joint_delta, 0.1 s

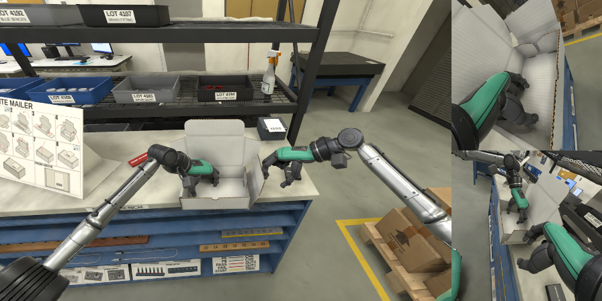R joints 17 51 -9 106 90 -71 -29, 447 -217 303, -7 29 -95, 62 76 19, 41, tips 15 19 124, 24 75 125, 6 75 126, -10 40 67, -22 39 60. L joints 42 19 -43 87 52 -69 -22, 514 2 217, 1 0 -100, -48 88 0, 65, tips 15 -6 125, 23 -85 125, 6 -87 125, -10 -40 65, -21 -39 58. Torso joints 322. Base. Head -8 36. Camera 108 -13 709, 77 -11 -63, -14 -99 1

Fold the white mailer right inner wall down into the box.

R532472487464534477383501t500500500i500501501m500500500r500500500l500500500 L492501498490501512489502t501499500i500498500m500499500r500500500l500500500
